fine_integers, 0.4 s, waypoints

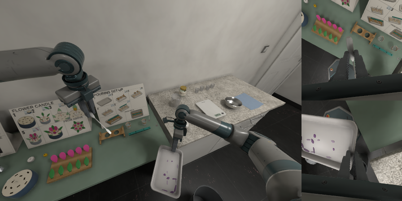R 432 -182 961, -31 13 -94, 87 -35 -34, 9. L 498 232 1267, 13 16 -98, 79 -61 0, 15. Base. Head -6 41. Camera 140 -8 1634, 75 -8 -66, -10 -100 0
43243,-18173,96094,-23492,-15938,2690,863,49788,23167,126680,-27282,-13359,-2964,1501,0,0,0,-1000,7199

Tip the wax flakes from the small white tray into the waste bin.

40052,-25388,96828,-21242,-19040,3340,5,49758,23074,132239,-27279,-13362,-2943,0,-14,-7,-3,-1000,7205
